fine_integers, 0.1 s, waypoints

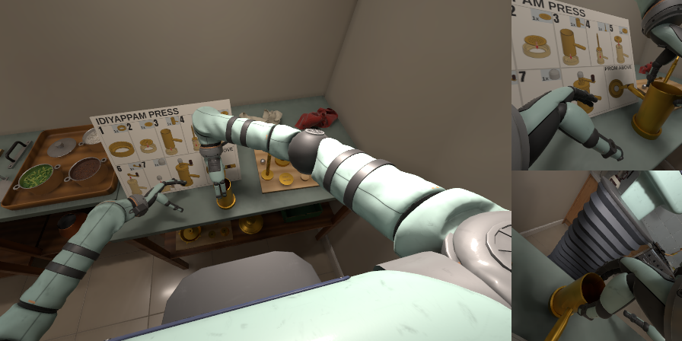R 404 21 115, 1 0 -100, -100 9 -1, 49, tips 13 8 104, 20 70 105, 5 70 105. L 417 157 77, -8 -76 -64, -99 11 0, 81, tips 13 9 103, 20 -88 104, 6 -89 105. Base. Head -13 54. Camera 78 -14 662, 55 -13 -83, -22 -98 1
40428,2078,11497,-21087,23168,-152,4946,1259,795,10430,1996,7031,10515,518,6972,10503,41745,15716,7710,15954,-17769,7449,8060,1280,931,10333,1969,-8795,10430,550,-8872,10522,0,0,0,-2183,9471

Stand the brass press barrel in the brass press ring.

40398,2018,11147,-18317,25457,-155,3484,1391,2825,10129,1928,5962,10418,532,5966,10311,41732,15730,7717,15997,-17858,7406,8060,1280,731,10433,1969,-8595,10530,550,-8572,10522,-1,14,-12,-2261,9456
